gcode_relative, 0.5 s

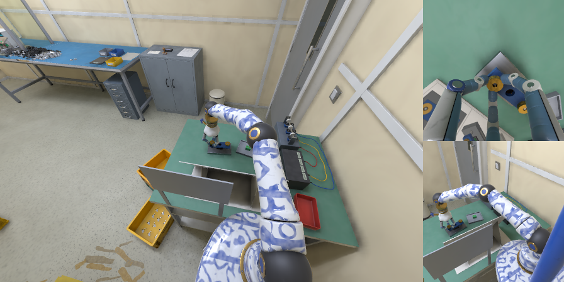R 607 284 71, 0 0 -100, 38 -93 0, 23, tips 0 -18 147, 19 12 147, -17 8 147. Base. Head 11 49. Camera 17 167 766, 65 13 -75, 20 -98 0

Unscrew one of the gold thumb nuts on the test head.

G91 G1 X-0.5 Y0.0 Z-0.6 A-0.1 B-0.1 C60.8 S8.0
M100 (index) -0.9 -0.5 -0.6
M100 (middle) 1.3 0.7 -0.3
M100 (base) -0.1 -0.2 -0.1
